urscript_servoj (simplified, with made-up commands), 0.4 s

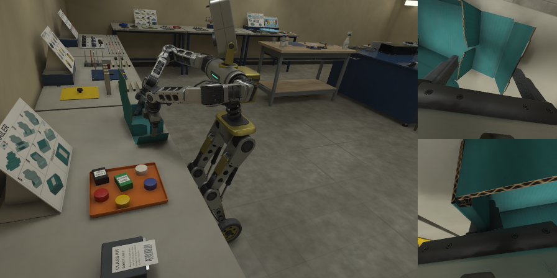R joints 99 55 -121 112 56 -53 68, 492 -247 29, 48 1 -88, -5 100 -2, 9. L joints 103 34 -112 95 -67 56 -125, 472 75 96, 3 -38 -93, -5 92 -38, 106. Torso joints 407. Base. Camera 705 1223 708, -38 -78 -50, -92 39 9
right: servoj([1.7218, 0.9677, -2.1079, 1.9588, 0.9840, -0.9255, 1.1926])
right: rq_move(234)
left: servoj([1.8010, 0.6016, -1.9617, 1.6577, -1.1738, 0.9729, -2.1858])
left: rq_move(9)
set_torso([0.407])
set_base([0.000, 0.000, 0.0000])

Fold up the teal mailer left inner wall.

right: servoj([1.7026, 0.9543, -2.1208, 1.9550, 0.9482, -0.9349, 1.2126])
right: rq_move(255)
left: servoj([1.7580, 0.4318, -1.9422, 1.5676, -1.1614, 0.8963, -2.1186])
left: rq_move(11)
set_torso([0.406])
set_base([0.000, 0.000, -0.0001])
